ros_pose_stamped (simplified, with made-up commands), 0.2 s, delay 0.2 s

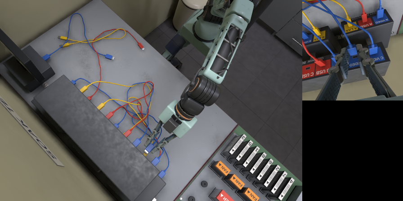R 704 222 997, 58 0 -82, 0 100 0, 19. Base. Camera 851 229 1786, -31 -15 -94, -69 71 12
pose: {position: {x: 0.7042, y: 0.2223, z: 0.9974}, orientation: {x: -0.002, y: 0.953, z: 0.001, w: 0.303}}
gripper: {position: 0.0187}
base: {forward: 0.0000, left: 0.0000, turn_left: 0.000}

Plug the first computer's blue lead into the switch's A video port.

pose: {position: {x: 0.7103, y: 0.2225, z: 0.9964}, orientation: {x: -0.002, y: 0.954, z: 0.001, w: 0.299}}
gripper: {position: 0.0000}
base: {forward: 0.0001, left: 0.0000, turn_left: 0.000}
